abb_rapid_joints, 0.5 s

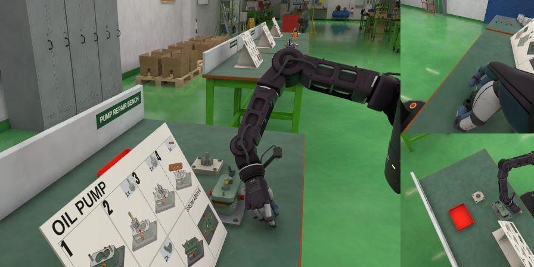R joints 106 12 -142 96 6 40 105, 360 46 868, -54 3 -84, 1 100 3, 25, tips 12 13 91, 13 64 92, 5 37 57, -9 35 50, -18 34 45. Torso joints 626. Base. Camera 353 841 1375, 23 -91 -34, -97 -25 1
MoveAbsJ [105.9,12.3,-142.4,95.5,6.2,39.5,105.1], vmax, fine, tool0;
g_MoveTo 25.1;
Set_thumb [12.2,12.7,91.4];
Set_index [13.3,63.9,91.8];
Set_middle [5.1,37.0,57.0];
Set_ring [-8.6,34.8,49.9];
Set_little [-18.2,33.7,45.1];
Set_torso [626.0];
Set_base [0.0,0.0,0.0];

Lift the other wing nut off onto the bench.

MoveAbsJ [106.9,12.9,-141.8,96.7,5.4,39.2,106.2], vmax, fine, tool0;
g_MoveTo 32.5;
Set_thumb [13.1,8.4,91.6];
Set_index [12.7,70.0,91.8];
Set_middle [5.1,36.9,61.6];
Set_ring [-8.6,34.7,52.6];
Set_little [-18.4,33.7,46.9];
Set_base [-0.1,-0.1,0.0];
